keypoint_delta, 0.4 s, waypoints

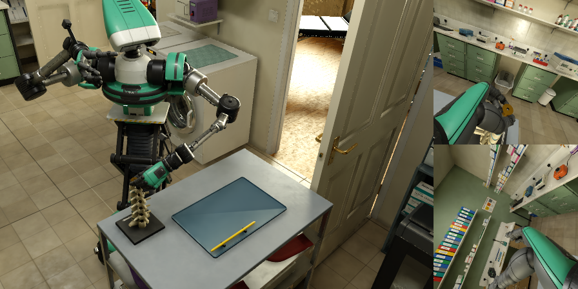R -335 489 1161, 94 -10 -32, -29 24 -92, 96, tips 15 -12 123, 21 106 124, 4 106 125, -13 107 122, -28 104 102. L -272 950 1136, -75 61 27, 33 -1 94, 4, tips 18 -30 125, 16 -65 126, 5 -33 94, -10 -42 57, -22 -41 51. Base. Camera 1190, 3 56 83, 100 -5 0

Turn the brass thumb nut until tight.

R498500500500500499501500499 L483501475531498546523498560t498485495i502517494m500492510r500500500l501500500 B500500500
